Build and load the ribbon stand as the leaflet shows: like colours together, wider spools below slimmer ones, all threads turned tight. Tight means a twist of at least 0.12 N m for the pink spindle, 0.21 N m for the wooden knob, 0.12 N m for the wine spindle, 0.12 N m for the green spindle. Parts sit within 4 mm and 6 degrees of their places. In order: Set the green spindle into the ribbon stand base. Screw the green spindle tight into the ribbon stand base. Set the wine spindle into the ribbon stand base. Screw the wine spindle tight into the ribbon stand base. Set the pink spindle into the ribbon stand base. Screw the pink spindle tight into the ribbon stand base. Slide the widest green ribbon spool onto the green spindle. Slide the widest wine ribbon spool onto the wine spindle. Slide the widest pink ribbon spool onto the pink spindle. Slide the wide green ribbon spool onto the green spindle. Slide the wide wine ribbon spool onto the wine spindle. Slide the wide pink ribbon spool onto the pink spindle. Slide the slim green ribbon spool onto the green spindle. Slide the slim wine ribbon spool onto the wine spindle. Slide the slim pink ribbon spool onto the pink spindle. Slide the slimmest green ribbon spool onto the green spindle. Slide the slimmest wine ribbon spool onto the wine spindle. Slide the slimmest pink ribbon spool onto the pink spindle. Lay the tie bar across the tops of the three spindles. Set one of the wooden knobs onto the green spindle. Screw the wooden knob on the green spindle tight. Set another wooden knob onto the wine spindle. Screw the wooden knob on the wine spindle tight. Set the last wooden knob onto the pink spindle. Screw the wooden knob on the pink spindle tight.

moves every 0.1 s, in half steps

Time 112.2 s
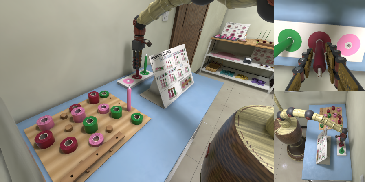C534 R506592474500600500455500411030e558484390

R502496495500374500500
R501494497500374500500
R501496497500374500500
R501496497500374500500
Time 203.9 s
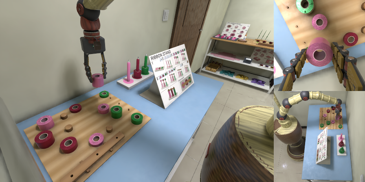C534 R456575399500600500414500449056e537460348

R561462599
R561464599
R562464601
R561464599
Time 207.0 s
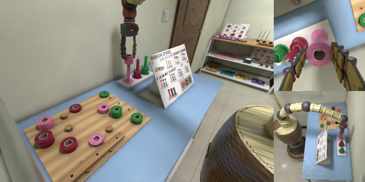C534 R490569455500600500414500449056e553467376

R503558496
R503572496
R501582497
R501580497
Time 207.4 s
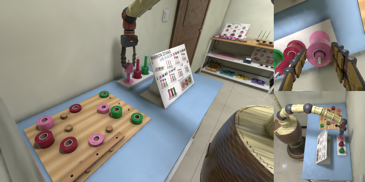C534 R490585455500600500414500449056e552473379

R501576497
R503568496
R503554496
R501538497
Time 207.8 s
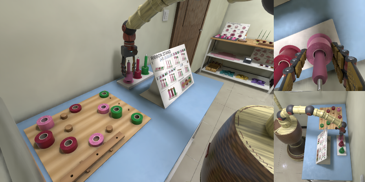C534 R491598455500600500414500449056e550481381

R501524497
R500514496
R501504497
hold
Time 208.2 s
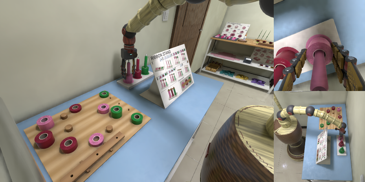C534 R491602455500600500414500449056e549484382

hold
hold
R501496497500500500514
hold
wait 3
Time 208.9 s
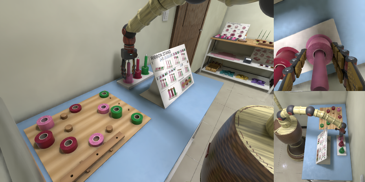C534 R491602456500600500414500449058e549484382

hold
hold
hold
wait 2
R503474496
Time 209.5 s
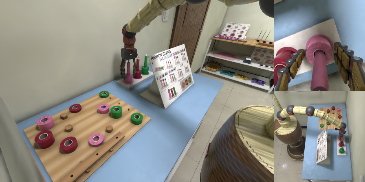C534 R491602456500600500414500449070e549484382

R503450496
R501412497
R501394493
R498392483
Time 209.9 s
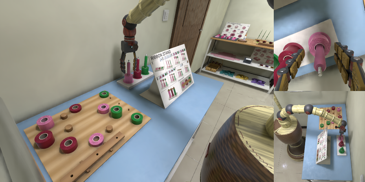C534 R491587455500600500414500449070e551475379

R496410463
R491442430499498498500
R487470402
R484498383499496498500
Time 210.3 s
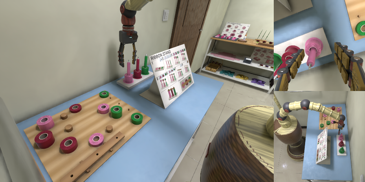C534 R489575443500600500414500448070e553462370

R484512383
R487526384498496501500
R488532386
R488536386498496501500
